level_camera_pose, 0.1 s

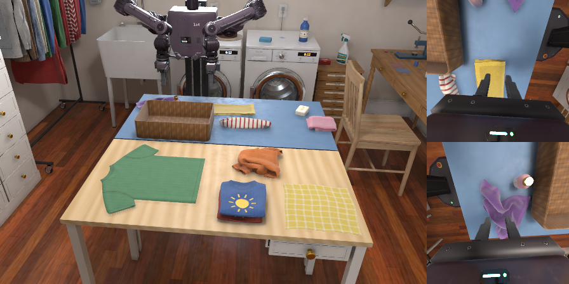R -266 723 1852, 0 100 0, -9 0 -100, 33. L -6 722 1828, 1 100 0, 9 0 100, 33. Base. Camera 870, 0 51 86, 100 0 0
R434681713500600500491500400033 L499680707501600500509500600033 B500500500

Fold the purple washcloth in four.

R433681713 L498680707 B500445501
